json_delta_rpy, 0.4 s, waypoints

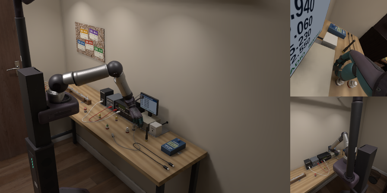R 541 -209 45, 11 -9 -99, -23 -97 6, 9, tips 12 35 124, 26 58 127, 7 60 126, -10 43 56, -22 42 51. Base. Camera -536 -1418 969, 62 67 -40, 74 -67 4

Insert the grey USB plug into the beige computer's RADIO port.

{"arm": {"position": {"x": 16.1, "y": 7.2, "z": 0.8}, "rotation": {"roll": 0.5, "pitch": -0.7, "yaw": 0.6}, "grip": 0.00, "thumb": {"thumb_x": 6.4, "thumb_y": 28.7, "thumb_z": -12.7}, "index": {"index_x": -4.9, "index_y": -18.2, "index_z": -7.2}, "middle": {"middle_x": -1.0, "middle_y": -14.5, "middle_z": -6.6}, "ring": {"ring_x": -0.4, "ring_y": -0.5, "ring_z": -0.2}, "little": {"little_x": 0.4, "little_y": 0.0, "little_z": -0.1}}}
